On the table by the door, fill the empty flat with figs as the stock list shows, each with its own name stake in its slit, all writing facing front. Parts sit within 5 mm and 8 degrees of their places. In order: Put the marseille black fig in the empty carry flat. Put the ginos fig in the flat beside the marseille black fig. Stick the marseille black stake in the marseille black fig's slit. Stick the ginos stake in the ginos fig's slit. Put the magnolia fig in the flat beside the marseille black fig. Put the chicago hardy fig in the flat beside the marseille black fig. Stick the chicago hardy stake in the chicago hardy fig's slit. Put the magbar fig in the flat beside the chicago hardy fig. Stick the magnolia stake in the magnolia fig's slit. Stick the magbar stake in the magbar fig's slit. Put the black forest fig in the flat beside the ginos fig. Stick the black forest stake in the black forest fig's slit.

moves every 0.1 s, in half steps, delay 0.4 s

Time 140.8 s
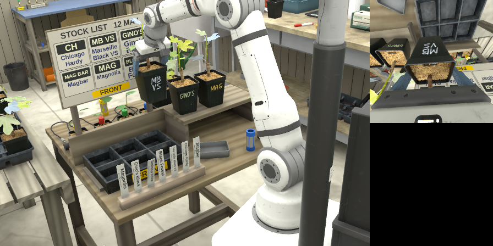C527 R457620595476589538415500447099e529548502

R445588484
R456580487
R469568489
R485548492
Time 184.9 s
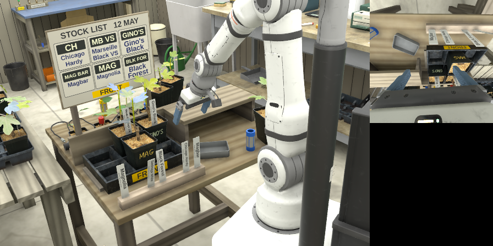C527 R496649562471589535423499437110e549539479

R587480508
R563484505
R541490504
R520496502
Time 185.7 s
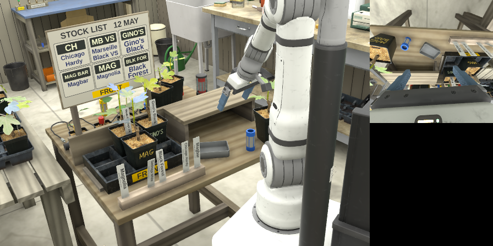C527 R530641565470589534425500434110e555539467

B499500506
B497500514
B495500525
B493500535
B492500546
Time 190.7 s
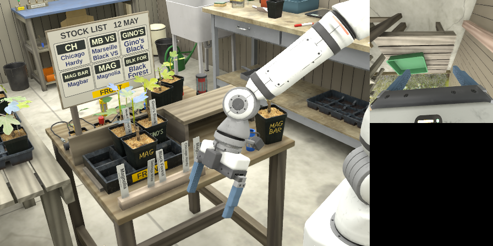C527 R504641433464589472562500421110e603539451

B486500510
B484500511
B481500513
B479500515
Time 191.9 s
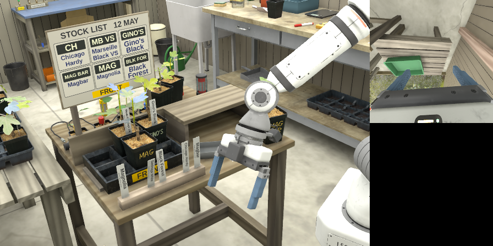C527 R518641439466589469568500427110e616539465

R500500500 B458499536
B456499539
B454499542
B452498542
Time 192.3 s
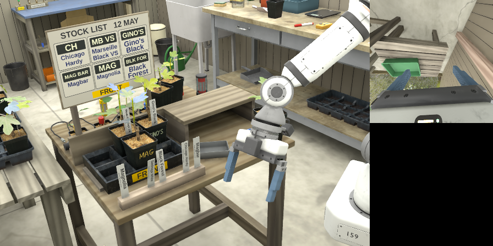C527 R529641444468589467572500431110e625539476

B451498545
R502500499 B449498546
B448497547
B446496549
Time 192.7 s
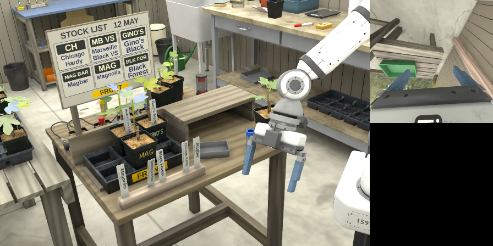C527 R542641451471589465577500436110e635539490

B445496550
B443496549
B442495549
B441495549
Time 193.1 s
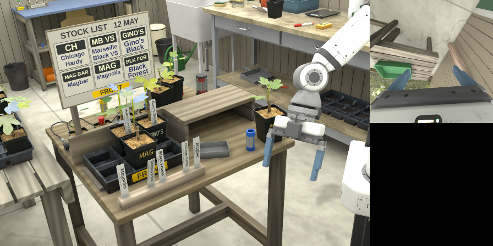C527 R556641460474589462583500444110e645539508

B440495549
B439495548
B438494547
B437494546
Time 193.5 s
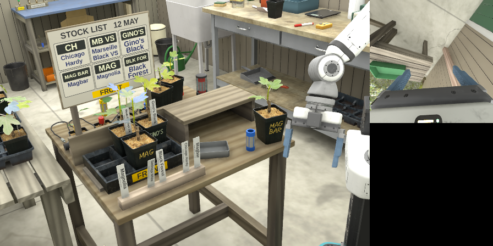C527 R572641471479589460589500454110e655539529

B437494545
B437495543
B436494542
B436494540
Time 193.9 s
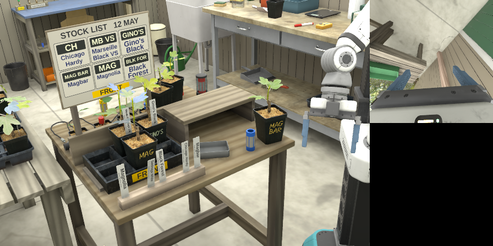C527 R587641485484589457594500466110e662539553

B435495541
B435494540
B434495541
B435495543
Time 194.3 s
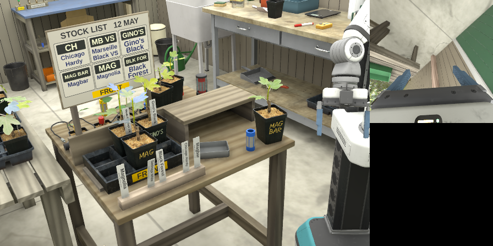C527 R602641501490589456598500478110e667539579

B436494543
B437494545
B437494544
B437493543
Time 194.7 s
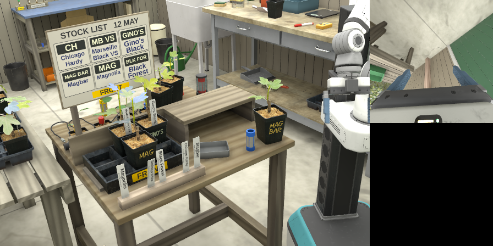C527 R612641521495589455600500490110e668539605

B438493542
B440494541
B441493539
B442493539
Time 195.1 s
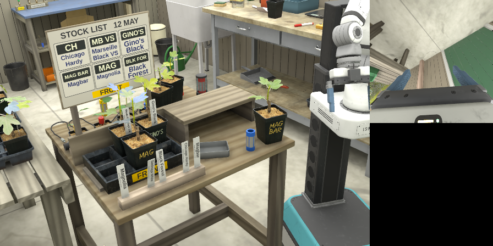C527 R622641541501589455600500503110e666539632

B443493539
B444493538
B446493537
R499500498 B446492536
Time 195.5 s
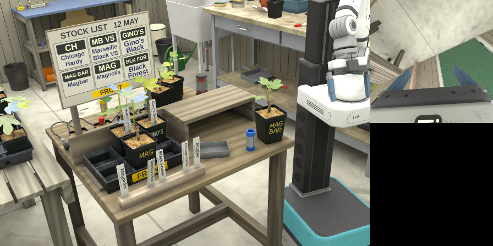C527 R628641561506589455599500515110e661539657

B448492534
B449492532
B451492531
B452492529
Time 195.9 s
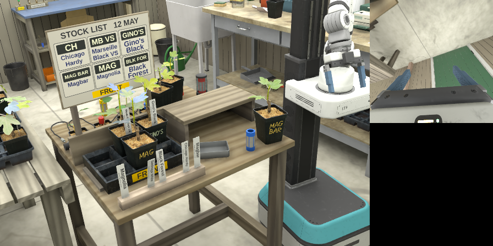C527 R632641581511589456597500526110e654539679

B454492528
B455492526
R500500500 B457492525
B459492523
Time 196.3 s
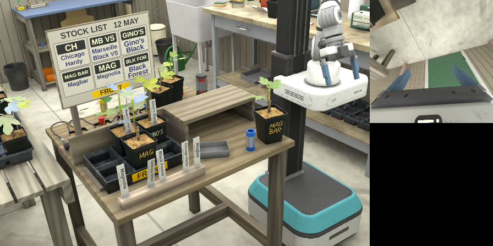C527 R634641599516589457593500536110e645539699

B462493521
B463492518
B465492517
B467493516
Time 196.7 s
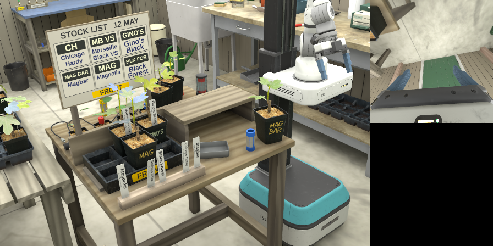C527 R633641614520589459590500544110e636539715

R500500500 B469493514
B471493511
B474493508
B477493507
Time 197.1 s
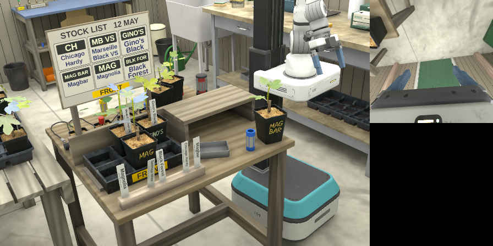C527 R632641627523589461586500551110e628539728

B479493506
B481493506
B483493505
B486493505
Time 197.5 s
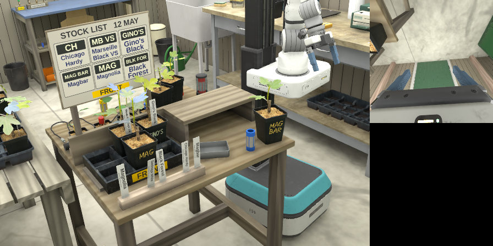C527 R631641637525589462583500555110e621539738

B488493504
B491492504
B493492504
hold
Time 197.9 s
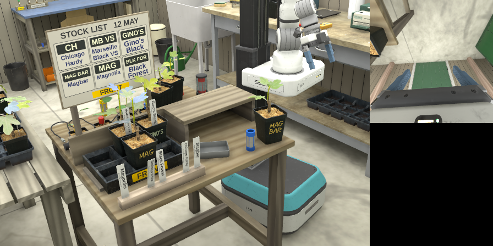C527 R629641643526589463582500558110e616539743

hold
hold
R489500504 B500500500
R473500508
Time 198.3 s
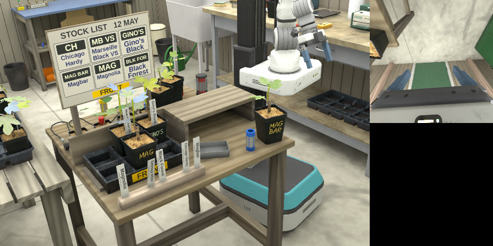C527 R627641646526589463581500558110e613539746

R450496514
R431492520
R408488527
R396486531500498500500
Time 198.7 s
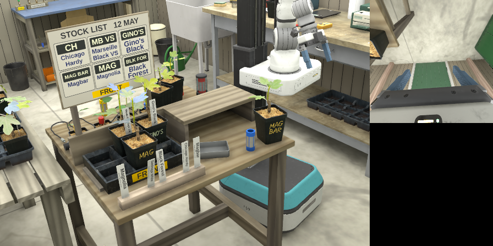C527 R626641646526589463581500558110e613539746

R393486532
R395484533500496500500
R395482533501496502500
R391478534501496502500
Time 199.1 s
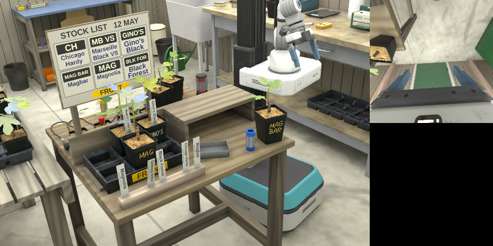C527 R613639650527589463581500558110e614539749

R389476535501496502500
R387476535501494502500
R387476535501494502500
R387478535502494499500
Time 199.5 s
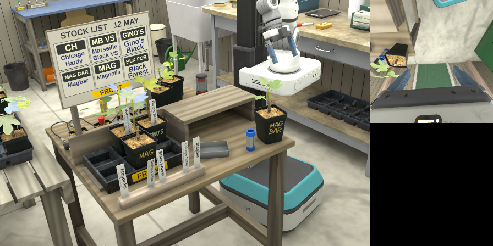C527 R592636656528589463580500560110e616539748

R387478535502494499500
R385480534501494502500
R385480534501494502500
R386482536501494502500
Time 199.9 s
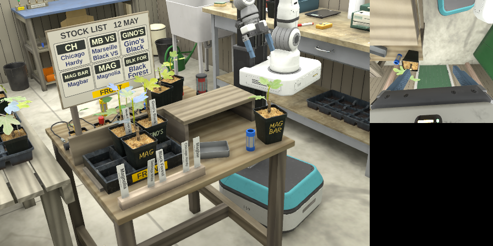C527 R570631663529589464577500563110e612539743

R385486534500492500500
R387488534500492500500
R387490534503494501500
R386490532501494502500
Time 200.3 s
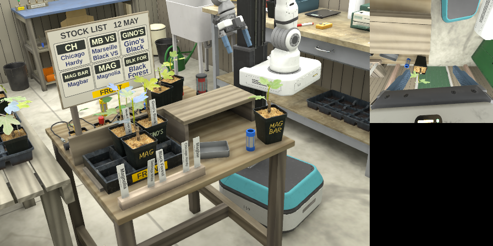C527 R547627670530589466575500566110e602540737

R384494532501494502500
R384500532500494500500
R386506530500494500500
R388512529500494500500
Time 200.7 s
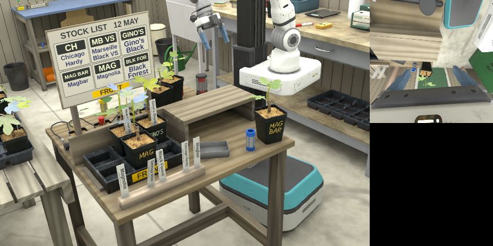C527 R524624677532589467571500570110e586543732

R387520527500494500500
R388530525501496502500
R391542522501496502500
R397552518500496500500
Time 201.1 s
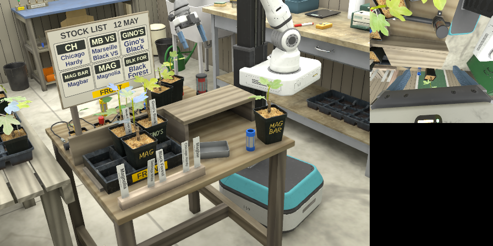C527 R501623683534589469568500573110e568551730

R404566514500496500500
R411576509
R422586506
R432592503
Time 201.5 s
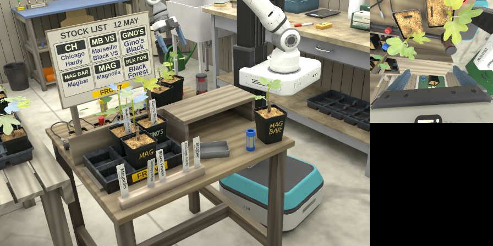C527 R479629688534589471565500576110e548565728

R446590496
R464578492
R484556490
R498538492
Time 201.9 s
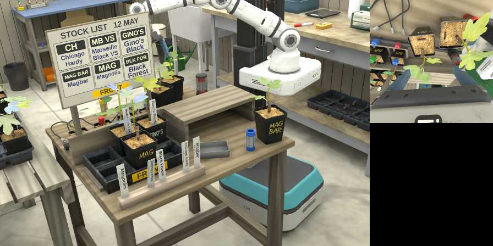C527 R460643690535589471564500577110e530585727

R503518495
hold
hold
R505508496500498500497
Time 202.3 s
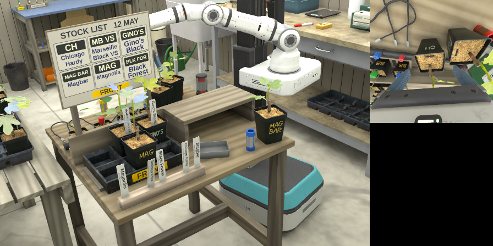C527 R452659689535589471564500577110e522600726

R510520491
R516534484500498500500
R519542481
R521548481
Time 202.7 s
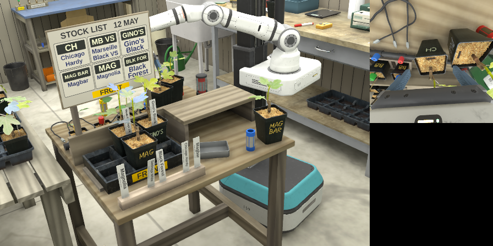C527 R453662689535589471564500577110e522600726

R520548483
R517540486
R512528490
R506514494
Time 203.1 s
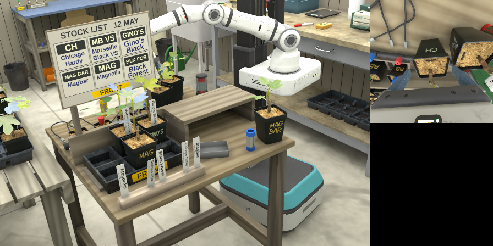C527 R455668686535589472563500578107e523599724

hold
R500500500
R500500500500500500495
hold
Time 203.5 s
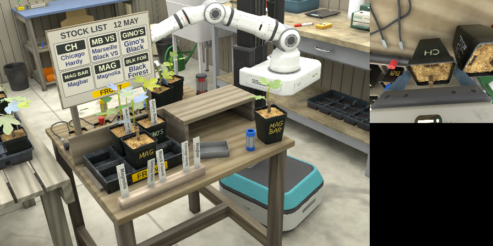C527 R459676683535589472563500578107e524598722

R500500500500500500495
R500500500500500500495
hold
R500500500500500500495
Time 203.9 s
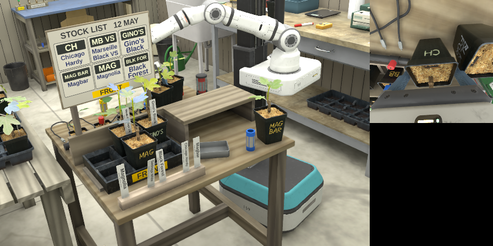C527 R459677683535589472563500578103e524598722

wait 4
R500488500
R500472500
R500440500
R503414501
R505386503
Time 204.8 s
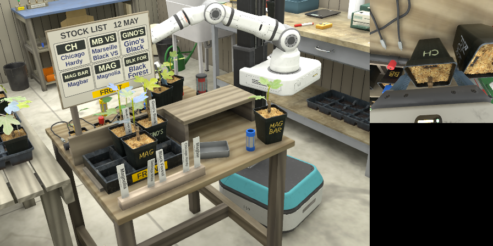C527 R459677683535589472563500578099e524598722

R512380498
R531382484
R552400465498504501500
R572420448498510501500
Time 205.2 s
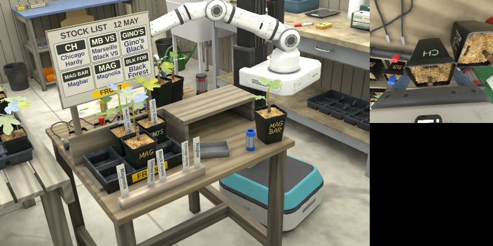C527 R459665683535589472563500578099e526594723

R583438438500516500500
R590456432500522500500
R592464427499528498500
R594470426499530498500
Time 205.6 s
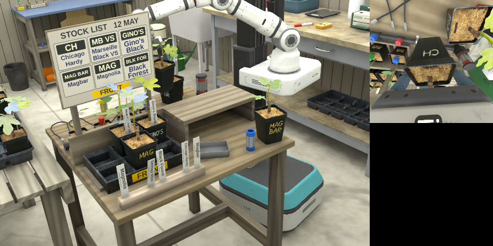C527 R466644679534589471564500576099e533583722

R592474427500530500500
R592480427500530500500
R592482425500532500500
R592486427499530498500
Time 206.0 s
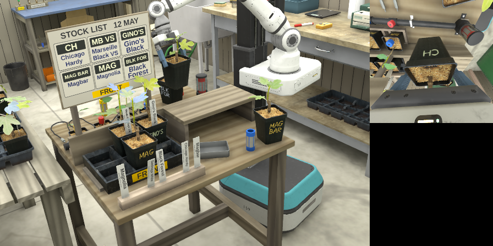C527 R484637665529589465576500565099e549566720

R590488427499526498500
R583490436499522498500
R571490446500516500500
R551492463500510500500
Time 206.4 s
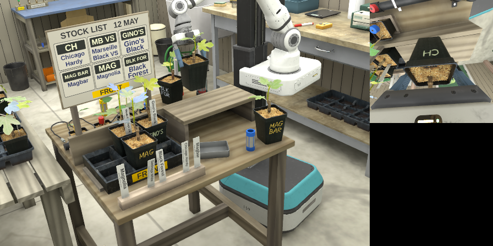C527 R503634650520589460589501546099e565555718

R532492475500506500500
R515494489
hold
hold
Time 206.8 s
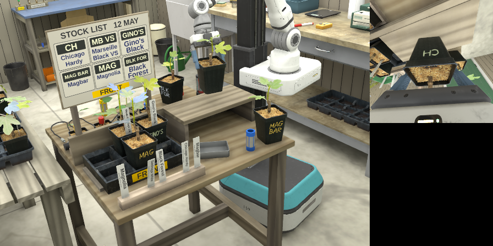C527 R519633638515589457594500533099e577549717

hold
hold
B501500499
B504500497
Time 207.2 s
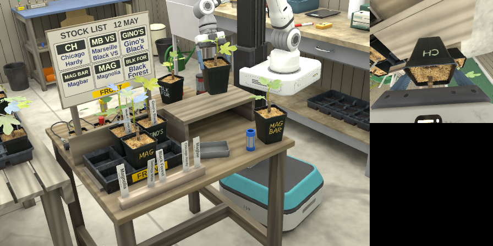C527 R522633635514589457595500532099e580548717

B509500493
B515500488
B520500483
B525500478
R501494502 B530500473
